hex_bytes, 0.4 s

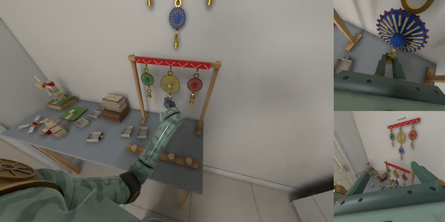R 213 -80 114, -54 8 84, 83 -9 55, 110. L 13 463 468, -6 67 74, 100 4 4, 17. Base. Head 24 42. Camera 584, 0 67 74, 100 0 0

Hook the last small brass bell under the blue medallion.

800800800800800800000803826890800800800E28800800800800800
